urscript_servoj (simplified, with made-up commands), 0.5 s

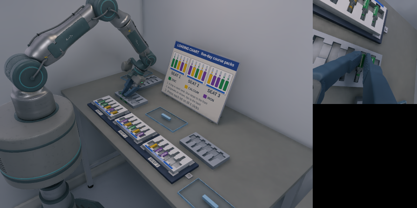R joints 4 56 89 19 66 -14, 523 36 28, -45 33 -83, 14 94 30, 10. Torso joints 252. Base. Camera -257 -972 718, 61 60 -52, 69 -72 -1
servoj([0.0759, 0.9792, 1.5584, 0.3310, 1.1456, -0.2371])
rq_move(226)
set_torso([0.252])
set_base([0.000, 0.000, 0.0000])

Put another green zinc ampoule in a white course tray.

servoj([0.1463, 0.8841, 1.6298, 0.2845, 1.1829, -0.2734])
rq_move(236)
set_base([0.000, 0.000, 0.0002])
